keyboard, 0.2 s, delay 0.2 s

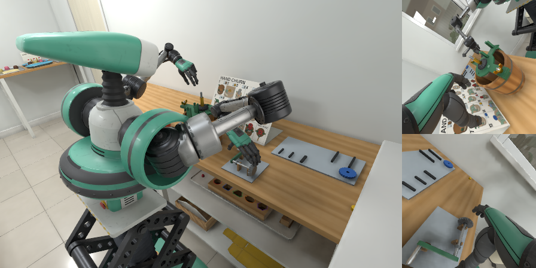R 127 582 760, 0 100 -1, 70 0 -72, 96, tips 15 -27 114, 21 121 114, 4 121 116, -13 122 112, -28 117 92. L -87 391 1199, 37 93 -3, -50 22 84, 76, tips 16 -1 124, 24 -93 126, 6 -92 125, -10 -40 66, -21 -39 60. Base. Camera 669, -5 52 86, 100 9 0

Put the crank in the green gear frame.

L> x1
